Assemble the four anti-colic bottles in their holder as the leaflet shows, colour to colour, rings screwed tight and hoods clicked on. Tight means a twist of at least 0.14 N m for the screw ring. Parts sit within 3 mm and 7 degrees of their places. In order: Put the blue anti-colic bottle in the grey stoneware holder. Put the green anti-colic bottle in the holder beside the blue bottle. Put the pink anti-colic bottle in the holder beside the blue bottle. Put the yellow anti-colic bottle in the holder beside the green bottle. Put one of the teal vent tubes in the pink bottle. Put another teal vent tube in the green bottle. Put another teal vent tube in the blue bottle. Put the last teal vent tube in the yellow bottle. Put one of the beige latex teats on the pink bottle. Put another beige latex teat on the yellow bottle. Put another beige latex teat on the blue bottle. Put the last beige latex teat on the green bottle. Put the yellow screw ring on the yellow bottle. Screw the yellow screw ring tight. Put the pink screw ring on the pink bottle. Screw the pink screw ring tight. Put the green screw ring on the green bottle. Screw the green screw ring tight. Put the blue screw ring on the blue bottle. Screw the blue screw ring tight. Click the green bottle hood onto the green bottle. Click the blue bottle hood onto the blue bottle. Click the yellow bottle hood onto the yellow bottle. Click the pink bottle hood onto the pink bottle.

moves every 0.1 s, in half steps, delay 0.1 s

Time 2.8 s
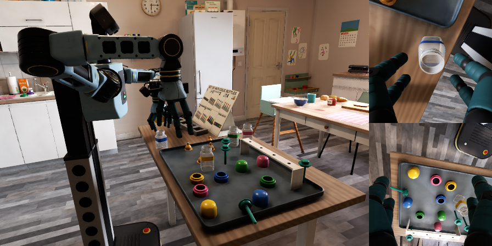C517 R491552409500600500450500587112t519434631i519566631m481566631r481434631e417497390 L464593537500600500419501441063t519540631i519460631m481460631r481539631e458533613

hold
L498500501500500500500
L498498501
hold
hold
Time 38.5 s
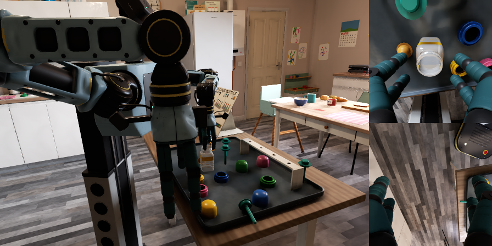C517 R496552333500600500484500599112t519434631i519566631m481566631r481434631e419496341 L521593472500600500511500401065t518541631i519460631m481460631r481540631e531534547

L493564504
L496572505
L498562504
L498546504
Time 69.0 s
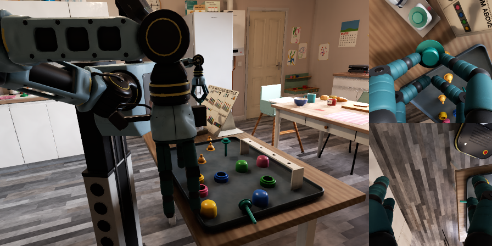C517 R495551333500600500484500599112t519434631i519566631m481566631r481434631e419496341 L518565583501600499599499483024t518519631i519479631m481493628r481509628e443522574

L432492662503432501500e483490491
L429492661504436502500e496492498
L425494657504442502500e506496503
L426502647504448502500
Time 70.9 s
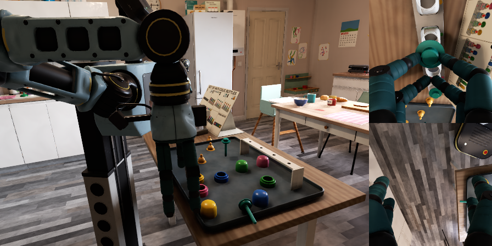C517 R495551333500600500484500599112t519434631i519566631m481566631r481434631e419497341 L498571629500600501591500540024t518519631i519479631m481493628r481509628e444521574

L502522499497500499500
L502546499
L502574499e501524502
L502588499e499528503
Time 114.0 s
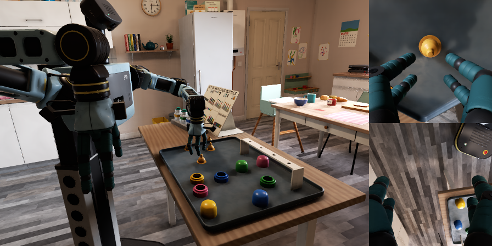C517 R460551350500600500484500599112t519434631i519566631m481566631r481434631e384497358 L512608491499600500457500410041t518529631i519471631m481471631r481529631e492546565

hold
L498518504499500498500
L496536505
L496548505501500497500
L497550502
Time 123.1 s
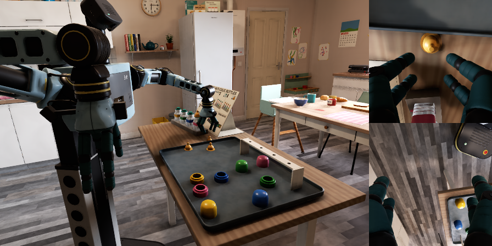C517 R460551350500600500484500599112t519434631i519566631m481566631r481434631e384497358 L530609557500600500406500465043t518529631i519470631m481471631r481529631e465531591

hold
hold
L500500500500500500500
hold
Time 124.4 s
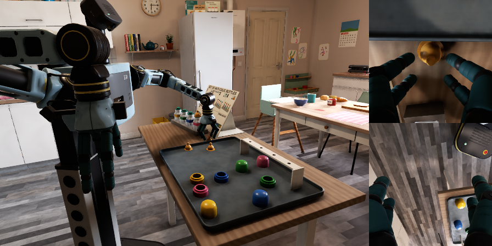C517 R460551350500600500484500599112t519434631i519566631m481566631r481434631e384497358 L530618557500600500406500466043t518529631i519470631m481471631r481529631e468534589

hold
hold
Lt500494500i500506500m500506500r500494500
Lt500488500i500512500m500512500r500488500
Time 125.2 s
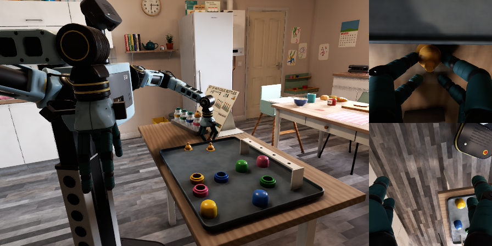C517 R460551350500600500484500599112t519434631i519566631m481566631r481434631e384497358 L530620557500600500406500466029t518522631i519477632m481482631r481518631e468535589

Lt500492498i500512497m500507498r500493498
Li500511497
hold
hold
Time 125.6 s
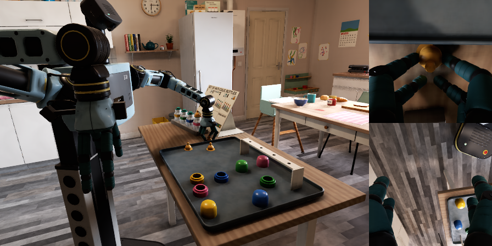C517 R460551350500600500484500599112t519434631i519566631m481566631r481434631e384497358 L530620557500600500406500466027t518521630i519478631m481489628r481511628e468535589

hold
L498474501
L498444501
L498402501500494500500
L498372501500486500500
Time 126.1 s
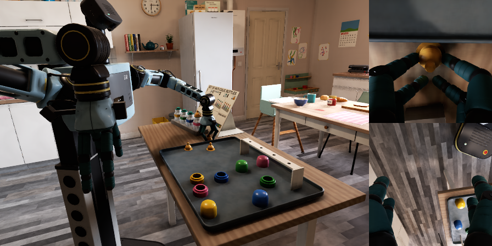C517 R460551350500600500484500599112t519434631i519566631m481566631r481434631e384497358 L530615557500600500406500466027t518521631i519478631m481489628r481511628e466532590

L497350506500476500500
L489346518500470500500
L472362547500464500500
L456384579499458503500
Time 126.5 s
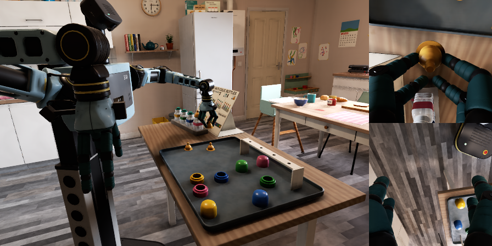C517 R460551350500600500484500599112t519434631i519566631m481566631r481434631e384497358 L530592558501600500411501454027t518521631i519478631m481489628r481511628e460526593

L439416610499454503500
L428442632499450503500
L423468642501448502500
L419484647501446502500e401474504
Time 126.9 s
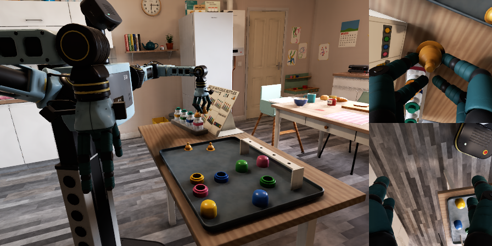C517 R460551350500600500484500599112t519434631i519566631m481566631r481434631e384497358 L520578576501600500426500433027t518521631i519478631m481489628r481511628e444520597

L419496647501444502500
L419500647500444500500
L417504648500444500500
L417504648501446502500
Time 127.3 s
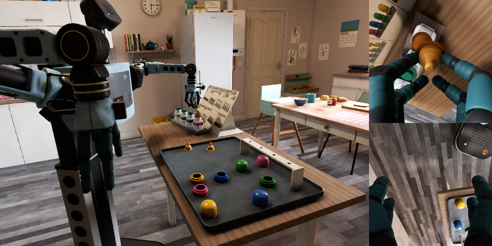C517 R460551350500600500484500599112t519434631i519566631m481566631r481434631e384497358 L508578600501600499450500413027t518521631i519478631m481489628r481511628e430516596

L419504647503448501500
L420504648503450501500
L420504648503454501500e485504497
L420506646503456501500
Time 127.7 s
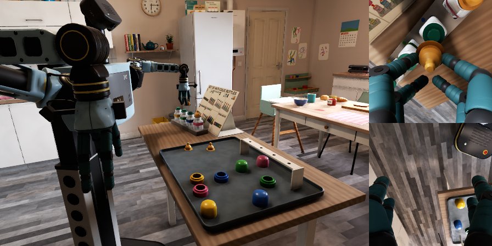C517 R460551350500600500484500599112t519434631i519566631m481566631r481434631e384497358 L495578624500600499477499403027t518521631i519478631m481489628r481511628e425515595

L424516639503462501500
L432526625503468501500
L448540590503478501500
L469546555503486501500
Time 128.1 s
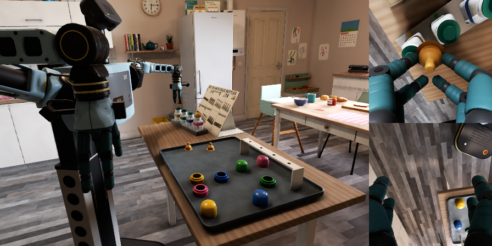C517 R460551350500600500484500599112t519434631i519566631m481566631r481434631e384497358 L483581647500600499498499400027t518521631i519478631m481489628r481511628e428517596

L486536524
hold
L498506501503500501500
hold
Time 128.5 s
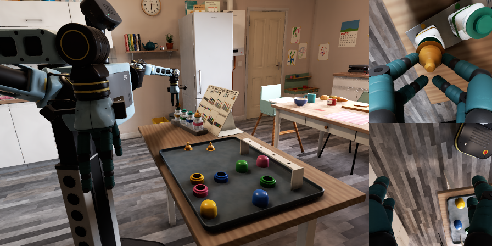C517 R460551350500600500484500599112t519434631i519566631m481566631r481434631e384497358 L481587652500600500503500400027t518521631i519478631m481489628r481511628e430518596

hold
L500510500503500501500
L500522500
L501528497503500501500
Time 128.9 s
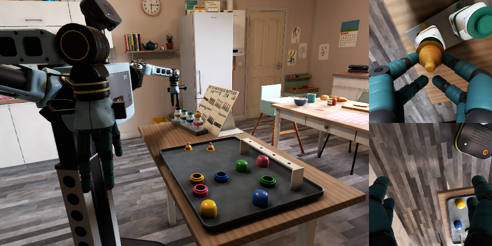C517 R460551350500600500484500599112t519434631i519566631m481566631r481434631e384497358 L481588652500600501503501400027t518521631i519478631m481489628r481511628e430518596

L499528498
L501518497
L499510498
hold
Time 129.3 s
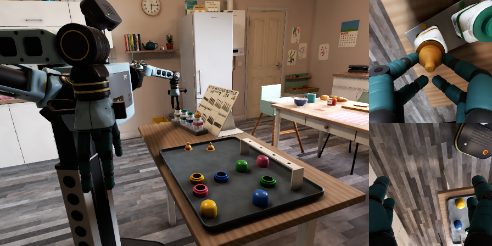C517 R460551350500600500484500599112t519434631i519566631m481566631r481434631e384497358 L481592652500600502503502400027t518521631i519478631m481489628r481511628e430519597

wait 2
Lt500497499i500506498
Lt500501500i500501500
Lt500502500i500498500m500498500r500502500
Lt500504500i500496500m500495500r500505500
Lt500508500i500492499m500487501r500513501
Li500493500m500486502r500514502
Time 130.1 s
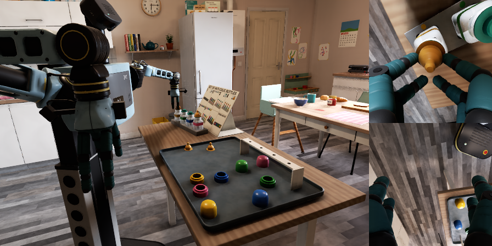C517 R460551350500600500484500599112t519434631i519566631m481566631r481434631e384497358 L481592652500600502503502400034t518525631i519475631m481487628r481513628e430519597

Lt500503500i500497500m500488502r500512502
Lm500492502r500508502
L499484498m500495501r500505501
L499460498
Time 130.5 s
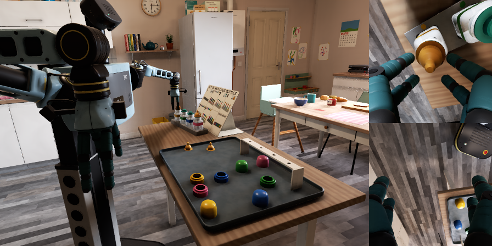C517 R460551350500600500484500599112t519434631i519566631m481566631r481434631e384497358 L481592652500600502503502400043t518530631i519470631m481473631r481527631e430519597

L504438486500504500500e482488497
L514426464500508500500e474484494
L529432430500516500500e465482492
L543452392498526501500e464482491
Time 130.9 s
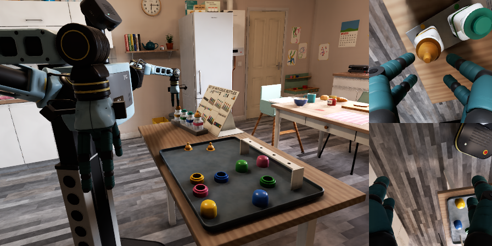C517 R460551350500600499484501599112t519434631i519566631m481566631r481434631e384497358 L482583649500600502500502400043t518529631i519471631m481472631r481528631e426516596

L555474364498536501500e470486492
L559492348498542501500e478492494
L561500342498546501500
L563504341497550499500
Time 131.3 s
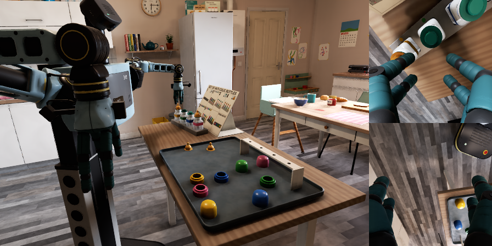C517 R460551350500600499484501599112t519434631i519566631m481566631r481434631e384497358 L491579627499600503481502402043t518529631i519471631m481472631r481528631e422514595

L564504340496554500500
L563504338496558500500
L563504338496560500500
L562506339497562499500e564524511
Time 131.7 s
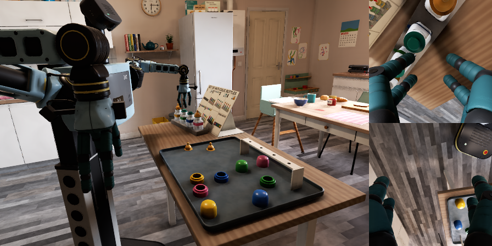C517 R460551350500600499484501599112t519434631i519566631m481566631r481434631e384497358 L501579602500600502452502412043t518529631i519471631m481472631r481528631e427514596

L563506341497562499500
L563504341497562499500
L563504341497560499500
L563506341497560499500
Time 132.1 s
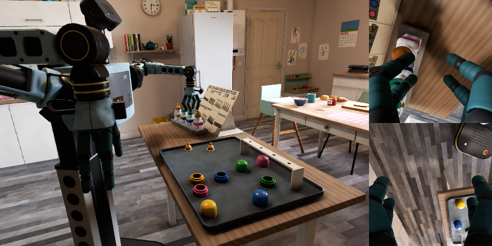C517 R460551350500600500484501599112t519434631i519566631m481566631r481434631e384497358 L511580576500600502425501434043t518529631i519471631m481472631r481528631e441519597

L563512341497558499500
L561520342498556501500
L559534348498552501500
L556554354497548499500
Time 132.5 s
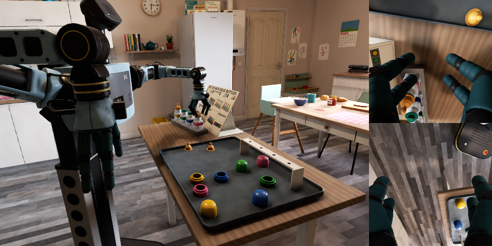C517 R460551350500600499484501599112t519434631i519566631m481566631r481434631e384497358 L522583550500600501408500461043t518529631i519471631m481472631r481528631e462527593

L548580375497544499500
L535608408497540499500e577550449
L519618445499532498500e546540464
L507606475499522498500
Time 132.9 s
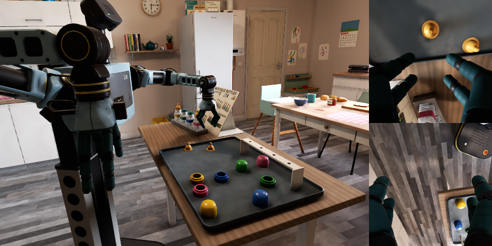C517 R460552350500600500484500599112t519434631i519566631m481566631r481434631e384497358 L529596530499600501401499485043t518529631i519471631m481471631r481528631e477535584

L500578493
hold
hold
L497506502
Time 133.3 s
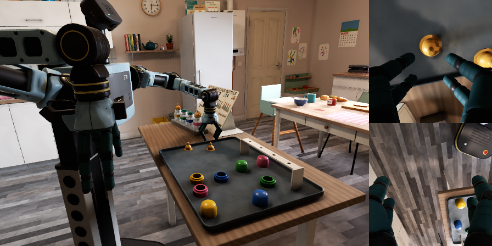C517 R460551350500600500484500599112t519434631i519566631m481566631r481434631e384497358 L530608528499600501400499492043t518529631i519471631m481471631r481529631e478538582

L497502502499500498500
hold
L498500501
L498502501
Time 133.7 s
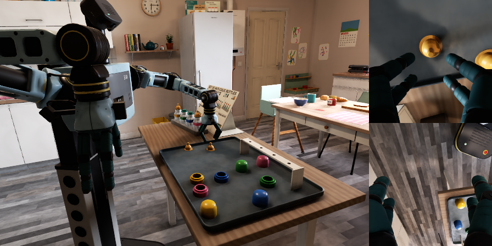C517 R460551350500600500484500599112t519434631i519566631m481566631r481434631e384497358 L530609528500600500400500492043t518529631i519471631m481471631r481529631e478538582

L498516501
L499532503
L499544503
L499546503
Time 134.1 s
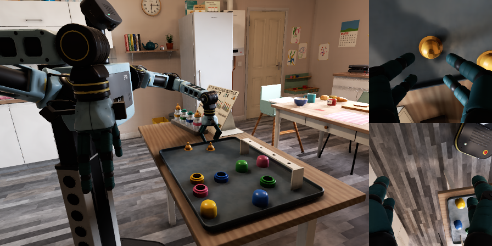C517 R460551350500600500484500599112t519434631i519566631m481566631r481434631e384497358 L530612529500600500400500492043t518529631i519471631m481471631r481529631e478539582

L498540501
L498532501
L497520499
hold
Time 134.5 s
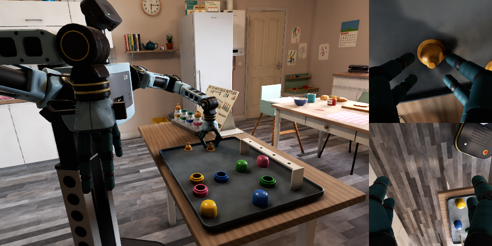C517 R460551350500600500484500599112t519434631i519566631m481566631r481434631e384497358 L530618529500600500400500492043t518529631i519471631m481471631r481529631e479541581

hold
L498500501t500495500i500506500m500505500r500495500
Lt500489500i500512500m500511500r500489500
Lt500489500i500512500m500511500r500489500
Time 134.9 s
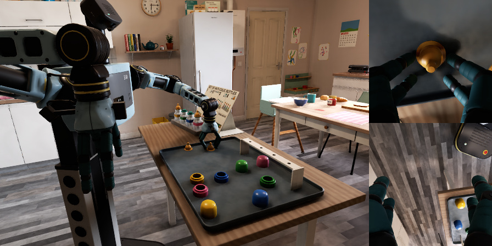C517 R460551350500600500484500599112t519434631i519566631m481566631r481434631e384497358 L530619528500600500400500492038t518527631i519473631m481473631r481526631e479541581

Lt500498500i500504499m500503500r500497500
Lt500497498i500508497m500505498r500495498
Lt500495498i500510496m500506497r500494497
Lt500492498i500511497m500508498r500492498
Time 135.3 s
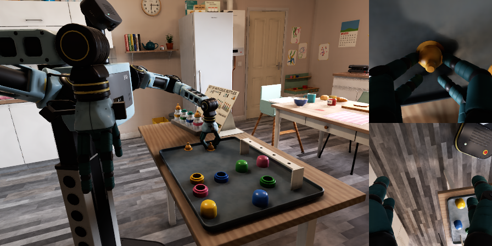C517 R460551350500600500484500599112t519434631i519566631m481566631r481434631e384497358 L530619529500600500400500492028t518523631i519478631m481482630r481518630e479541581

hold
hold
hold
hold
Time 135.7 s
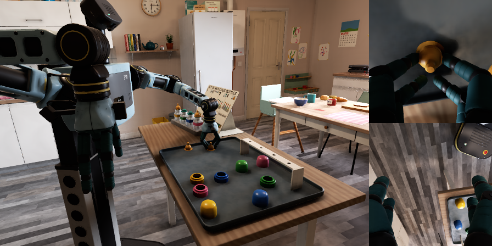C517 R460551350500600500484500599112t519434631i519566631m481566631r481434631e384497358 L530619529500600500400500492027t518521631i519478631m481489628r481511628e479541581

L498474504
L495450512500498500500
L486424540499486498500
L474414575500474500500
L463412607500460500500
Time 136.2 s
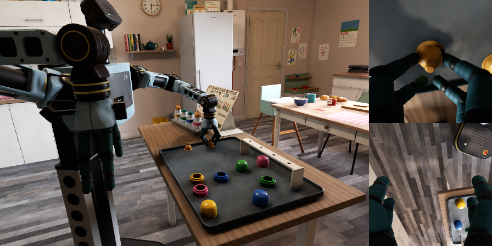C517 R460552350500600500484500599112t519434631i519566631m481566631r481434631e384497358 L529611532501600500401501488027t518521631i519478631m481489628r481511628e474537585

L456418627501450502500
L452422637501440502500
L452424641501434502500
L451424642501430502500
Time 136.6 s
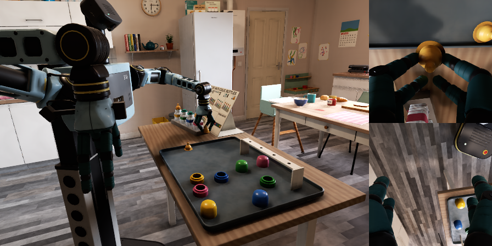C517 R460551350500600500484500599112t519434631i519566631m481566631r481434631e384497358 L523598552501600500408501461027t518521631i519478631m481489628r481511628e457526594

L451422642500426500500
L449424643500426500500e398458511
L449424643501424502500
L450428645501426502500
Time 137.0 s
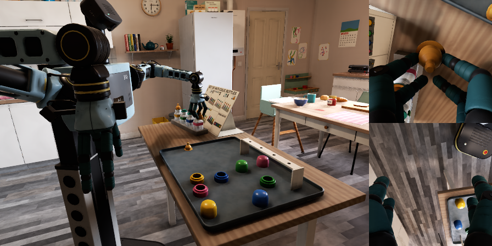C517 R460551350500600500484500599112t519434631i519566631m481566631r481434631e384497358 L515585575501600500431501428027t518521631i519478631m481489628r481511628e440518597

L450436645499428503500
L449450647501434502500
L450472645501440502500
L457512622501448502500
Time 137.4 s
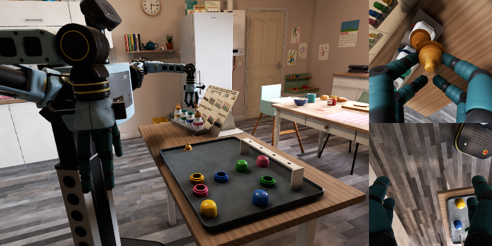C517 R460551350500600500484500599112t519434631i519566631m481566631r481434631e384497358 L508576599500600500464500407027t518521631i519478631m481489628r481511628e431515596

L466548594503458501500
L479570556503470501500e498510501
L489570529502482499500e504512502
L494550510502490499500
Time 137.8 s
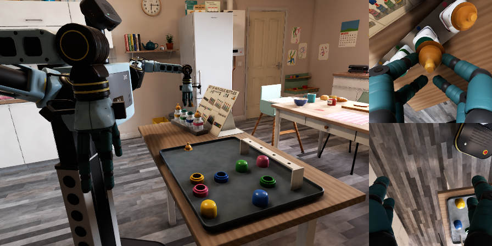C517 R460551350500600500484500599112t519434631i519566631m481566631r481434631e384497358 L503583613499600500486499401027t518521631i519478631m481489628r481511628e430515596

hold
L497510499
hold
hold
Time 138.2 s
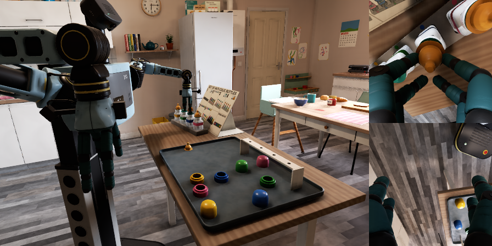C517 R460551350500600500484500599112t519434631i519566631m481566631r481434631e384497358 L503588614500600500489500401027t518521631i519478631m481489628r481511628e430516596

hold
L498510501501500502500
L497520499
L499526498
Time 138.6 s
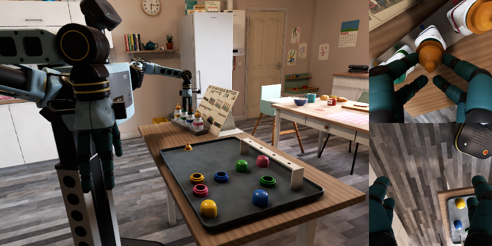C517 R460551350500600500484500599112t519434631i519566631m481566631r481434631e384497358 L503589614499600501489500401027t518521631i519478631m481489628r481511628e431516596

L499526498
hold
hold
L498502501
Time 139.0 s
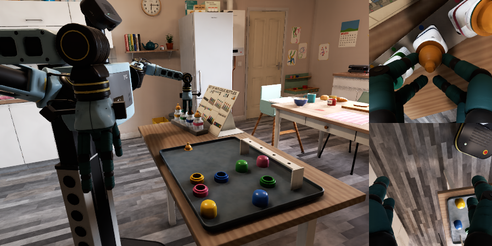C517 R460551350500600500484500599112t519434631i519566631m481566631r481434631e384497358 L503592614499600501489501401027t518521631i519478631m481489628r481511628e432516596

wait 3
Lt500497500i500506499
Lt500499500i500499500
Lt500502500i500498500m500498500r500502500
Lt500504499i500496499m500495500r500505500
Lt500508500i500493500m500487502r500513502
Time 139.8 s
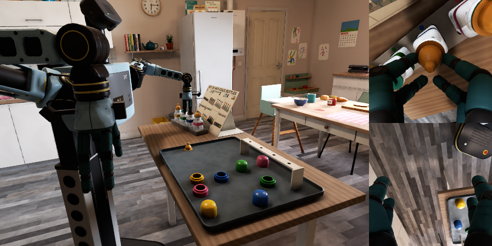C517 R460551350500600500484500599112t519434631i519566631m481566631r481434631e384497358 L503592614499600501489501401032t518524631i519476631m481487629r481513629e432516596

Lt500508500i500494500m500486502r500514502
Lt500503501i500497500m500488502r500512502
hold
L499486498m500496501r500504501
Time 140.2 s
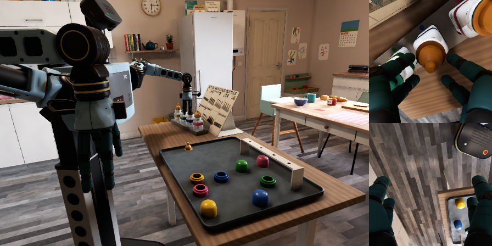C517 R460551350500600500484500599112t519434631i519566631m481566631r481434631e384497358 L503593614499600501489501401043t518530631i519471631m481474631r481526631e432516596

L499464498
L498442489500496500500r500502500
L498426473500486500500m500499500
L498434441500470500500
